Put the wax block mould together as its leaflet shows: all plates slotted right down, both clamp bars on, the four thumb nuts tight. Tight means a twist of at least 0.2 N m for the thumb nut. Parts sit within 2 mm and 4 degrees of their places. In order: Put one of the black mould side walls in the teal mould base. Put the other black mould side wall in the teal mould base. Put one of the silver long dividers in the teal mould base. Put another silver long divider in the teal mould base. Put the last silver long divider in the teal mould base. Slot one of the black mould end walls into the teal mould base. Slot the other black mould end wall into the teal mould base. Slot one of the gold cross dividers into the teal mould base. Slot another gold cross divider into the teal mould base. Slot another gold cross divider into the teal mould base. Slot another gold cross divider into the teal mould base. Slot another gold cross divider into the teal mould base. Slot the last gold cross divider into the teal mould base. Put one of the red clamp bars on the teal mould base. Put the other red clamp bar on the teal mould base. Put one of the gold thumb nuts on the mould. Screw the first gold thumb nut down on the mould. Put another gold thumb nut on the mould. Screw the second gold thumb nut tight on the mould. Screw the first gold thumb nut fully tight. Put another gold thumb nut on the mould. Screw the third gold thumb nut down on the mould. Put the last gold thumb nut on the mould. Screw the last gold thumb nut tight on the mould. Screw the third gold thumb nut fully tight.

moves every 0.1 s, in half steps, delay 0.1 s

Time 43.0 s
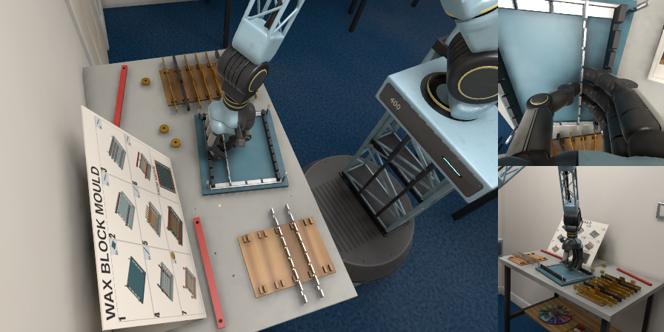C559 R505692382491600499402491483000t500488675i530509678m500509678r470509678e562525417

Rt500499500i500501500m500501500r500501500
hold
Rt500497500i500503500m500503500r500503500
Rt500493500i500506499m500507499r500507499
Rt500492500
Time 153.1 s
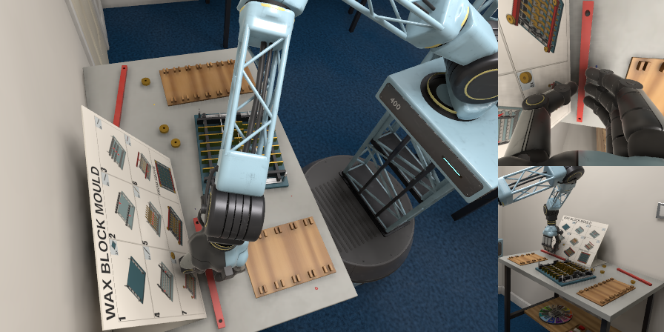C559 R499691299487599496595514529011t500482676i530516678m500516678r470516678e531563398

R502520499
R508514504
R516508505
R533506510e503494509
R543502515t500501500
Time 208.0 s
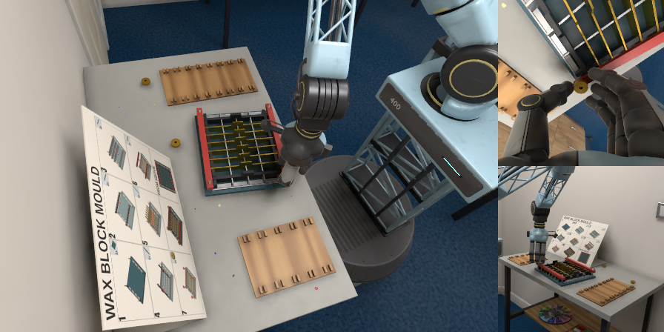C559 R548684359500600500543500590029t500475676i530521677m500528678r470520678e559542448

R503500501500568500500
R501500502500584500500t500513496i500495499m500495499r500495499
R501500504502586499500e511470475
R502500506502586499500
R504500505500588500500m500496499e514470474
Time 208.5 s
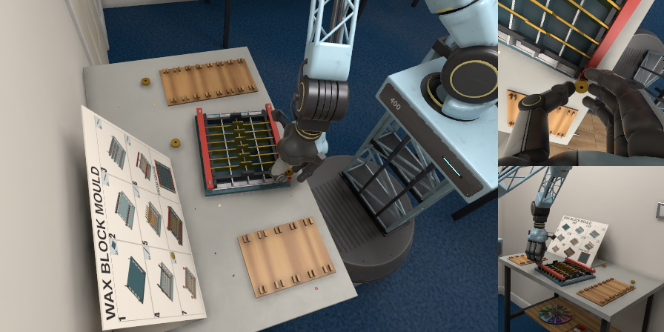C559 R548684358500600500585500553021t500478675i530514676m500522677r470514676e560537443

R504500505500588500500t500511496m500497499
R506500504500588500500t500510497i500501501r500501501
R506500504502590499500t500509497m500498500r500501500e514468466
R507500502502592499500i500502501r500501500
R507500502499592498500t500508497m500499500r500501500
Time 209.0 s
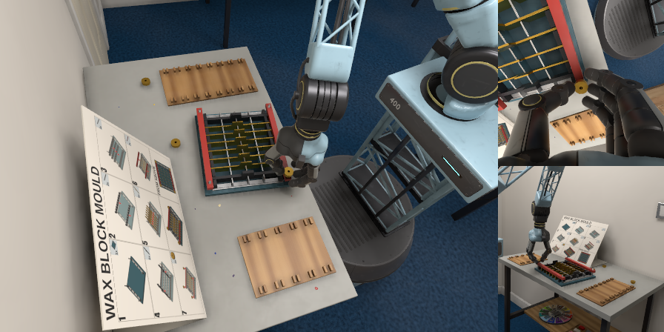C559 R547684358499600500597501475021t500477675i530514676m500522677r470514676e564529435

R507500502499590498500t500507498r500502501e517472463
R506500500500592500500i500501500
R506500498500594500500m500499500e516472454
R505500496500594500500t500508498m500498500r500499500
R504500499500594500500t500508498
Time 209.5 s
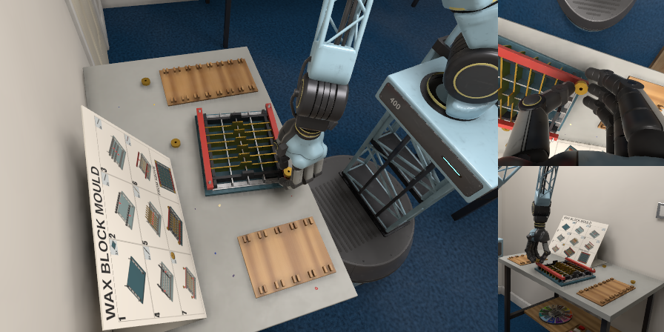C559 R548684359500600500545500411022t500477675i530516677m500522677r470515677e568521423

R503500497500594500500t500507498r500499500e514478455
R503500497499596498500t500506498r500501500
R501500497499598498500t500505498m500499499
R502500495500602500500t500504499i500501501
R501500496501602502500t500503499r500501500e520482447
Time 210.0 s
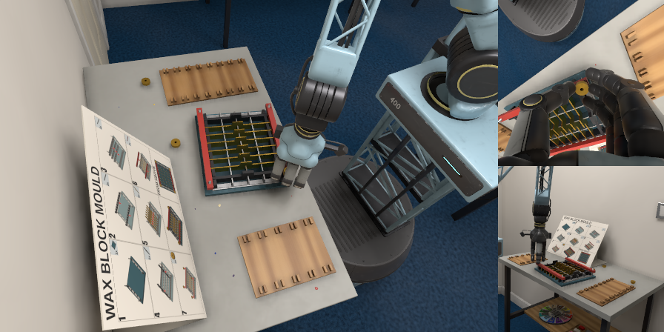C559 R548684359500600500460500408022t500479675i530516677m500523678r470515677e573515411

R499500498500604500500m500498500
R499500498500608500500
R499500498500608500500t500504499i500499500m500497500
R499500498500608500500
R498500501500608500500e517490456
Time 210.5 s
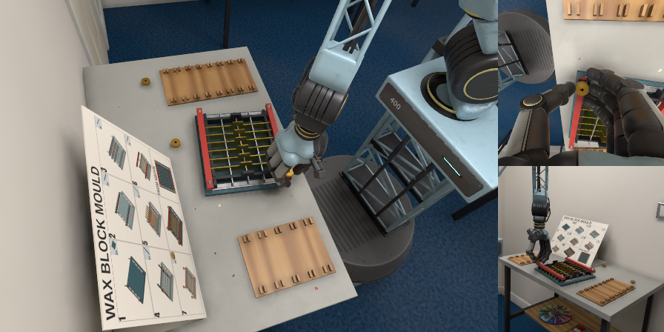C559 R548684359500600500402500483022t500479675i530517678m500524678r470516677e578510397

R500500500502606499500t500503499
R500500500502606499500
R501500502503608501500t500502499e515494459
R501500502501608502500
R503502503500606500500i500501500m500497499
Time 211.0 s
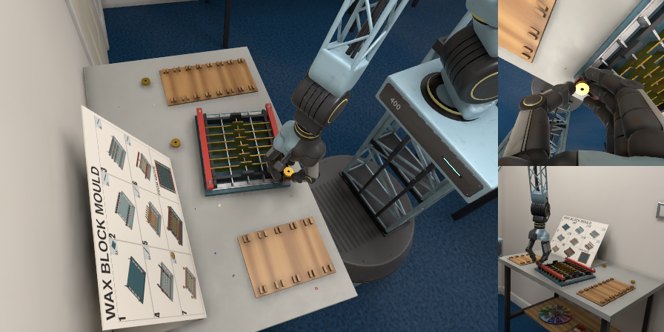C559 R548684358500600500433500574023t500478675i530516678m500525678r470516677e582508386

R511502507501608497500t500500501i500503500m500493499r500504501
R515502507503608497500m500492499
R518502504501610497500t500499501m500491499
R517502500501608497500
R506504498499572498500m500493499r500499500
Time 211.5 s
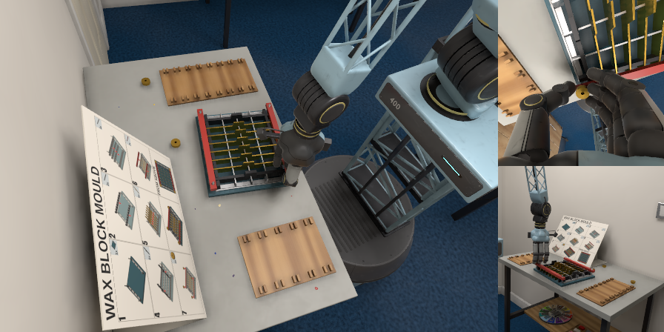C559 R547684359499600500525500597021t500478676i530519678m500523679r470520678e586507375

R502504495499530498500m500492499
Rm500491498
Rm500490498
Rt500499500i500502501r500501500
Rt500496500i500505501m500494498r500504500
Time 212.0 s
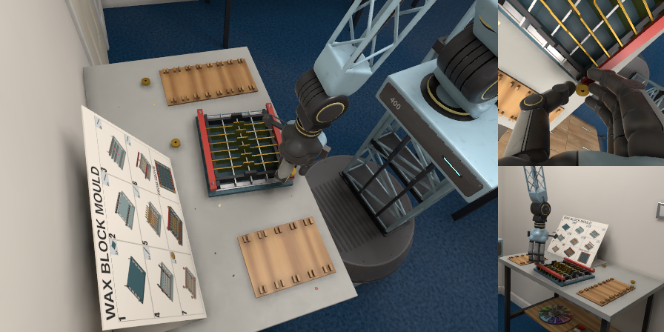C559 R548684360500600500556500583022t500478676i530519678m500523679r470520678e588506372

Rt500492500i500508500m500498497r500508500
hold
R501504496500494500500m500498498
R501502497500462500500m500498498e490500520
R501500497500418500500i500502501
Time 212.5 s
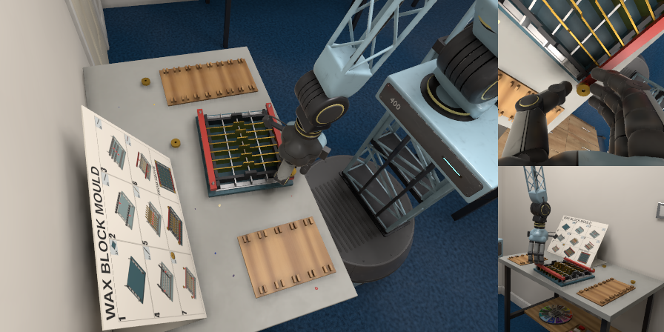C559 R548684359500600500555500583032t500471676i530526678m500526678r470527678e587507371

R500500500497394499500
R499500498497390499500m500498500
R500500500498390501500
R500500500500390500500m500501501
R500500500500392500500m500502501e482506546
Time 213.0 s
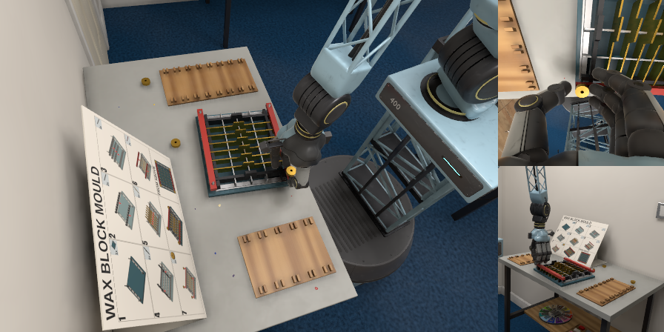C559 R548684359500600500469500595031t500470676i530528678m500525677r470528678e584507381

R500500500499392498500m500503501
R498500501497392499500
R500500500497392499500
R500500500500392500500
R500500500500392500500
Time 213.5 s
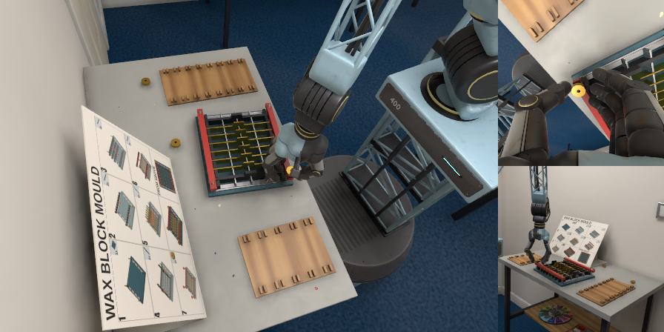C559 R548684359500600500403500523034t500470676i530528678m500527678r470527678e580509393

R500500500499392498500e478516554
R500500500499394498500
R498502501498398501500t500501499e478518554
R500500500498400501500
R500500500499402498500t500502499
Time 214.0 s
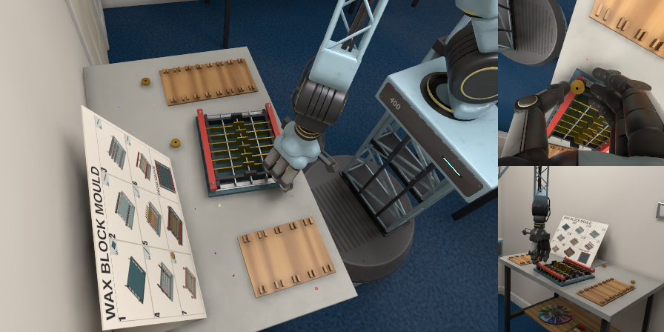C559 R548684359500600500428500431036t500469676i530528678m500528678r470527678e575512405

R500500500499402498500t500502499e480524551
R499502498500402500500t500501500
R500500500498404501500e482526551
R502500499500406500500
R503500501500408500500e481530549
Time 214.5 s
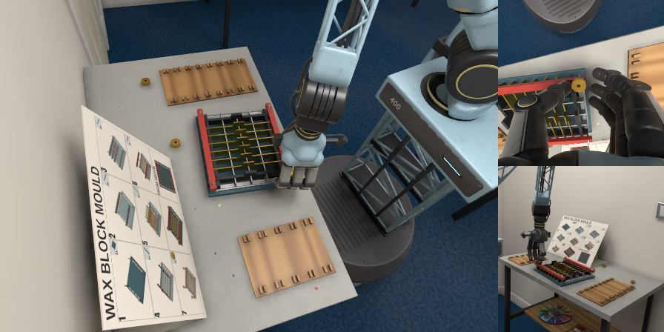C559 R548684358500600500511500401034t500470675i530528678m500528678r470527678e570518419

R502502499500408500500
R500500500500410500500
R500500500500410500500e483530544
R500500500500410500500
R501502502499410498500
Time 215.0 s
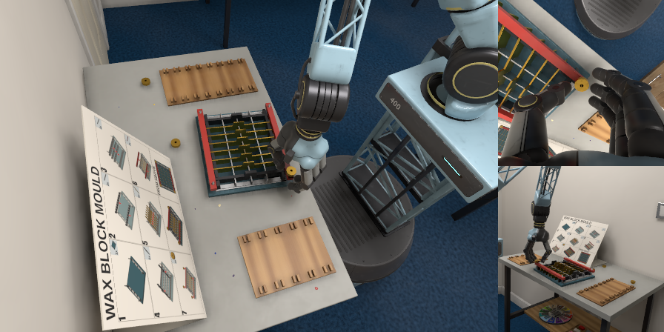C559 R548684358500600500583500444034t500470676i530528678m500528678r470527678e565526431

R500500500500412500500e486532539
R500500500498414501500
R501500502498414501500
R500500500500414500500e487530530
R499500498500414500500
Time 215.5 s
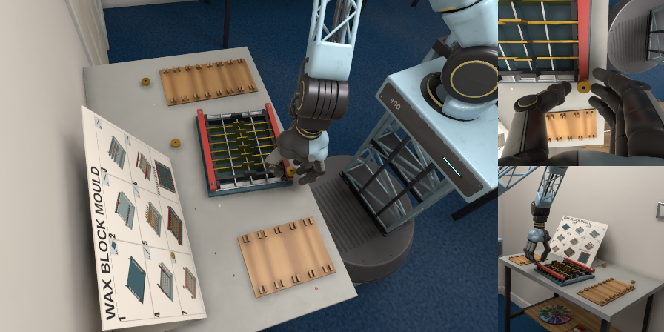C559 R548684359500600500597500523035t500470676i530528678m500528678r470527678e562534441

R500502500500416500500
R500500500500438500500m500499500e493522522
R498500501500472500500i500494498
R494500502i500489497
Ri500487496
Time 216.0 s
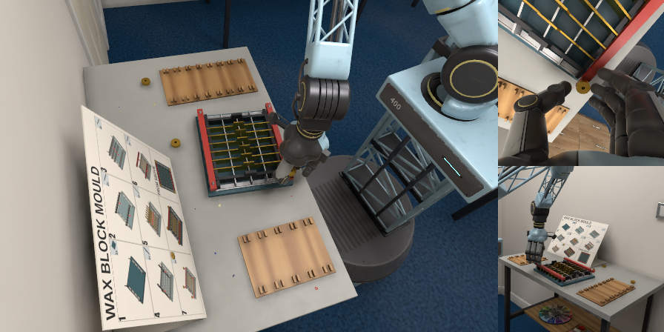C559 R549684359501600500568499573034t500470676i530537680m500528678r470527678e559541447

Ri500490496
R496500499t500503500i500494498m500496500r500496500
R498500501t500504500i500496498m500495500r500495500
R501498502t500504500i500497499m500495500r500495500
Rt500504500i500498499m500501500r500495500
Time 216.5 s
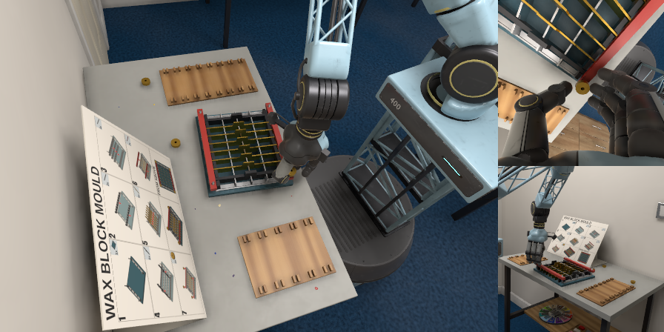C559 R549684359501600500568499573030t500472676i530537679m500526678r470525678e560541447

Rt500504500
Rt500501500m500498499r500500499
Rt500504499i500495499m500494499r500499499
Rt500508496i500492498m500492498r500496498
R498500501500520500500t500512496i500490498m500491498r500494499
R497500499500554500500e507480483
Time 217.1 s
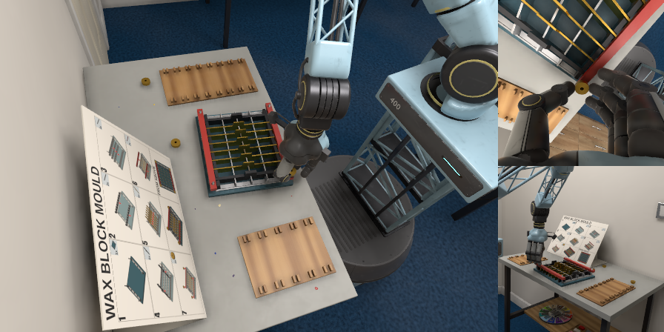C559 R549684359500600500568500574023t500478675i530537678m500524678r470519677e560540447

R500500500501578502500m500490497r500497499e509472476
R502500499501586502500t500510497i500495500m500488497r500497500
R502500499500586500500i500496500m500487497
R502500499500584500500r500498500e513472470
R502500499500586500500t500511496r500498499
